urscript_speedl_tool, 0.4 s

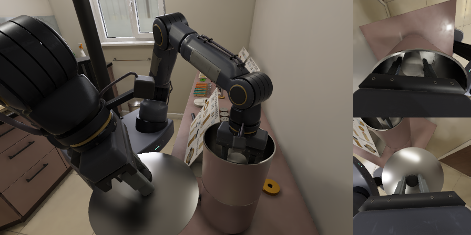R -70 243 201, 35 93 14, 36 0 -93, 31. L 146 374 342, 0 100 0, -87 0 49, 55. Base. Camera 1445, -3 52 85, 100 5 0

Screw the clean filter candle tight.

speedl(in_tool([0.000, 0.000, 0.000, 0.00, 0.00, 0.00]), a=5) # right
rq_move(255) # right
speedl(in_tool([0.001, -0.002, 0.000, -0.01, 0.00, 0.08]), a=5) # left
rq_move(161) # left
set_base([0.000, 0.000, 0.000])
